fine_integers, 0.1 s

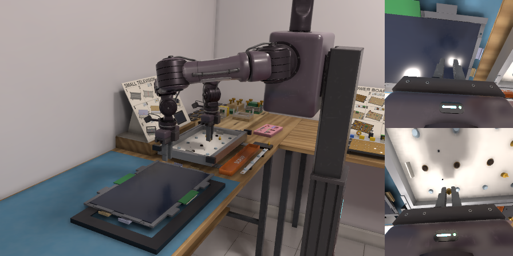R 450 -165 60, 0 0 -100, 1 -100 0, 12. L 482 160 67, 0 0 -100, 1 -100 0, 21. Base. Camera -223 1308 604, 44 -85 -29, -88 -47 3
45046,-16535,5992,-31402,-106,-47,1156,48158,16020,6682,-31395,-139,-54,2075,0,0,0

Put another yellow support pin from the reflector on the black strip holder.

42097,-20067,6501,-31409,-95,11,0,48170,15985,6672,-31383,-139,-60,2075,12,-2,0
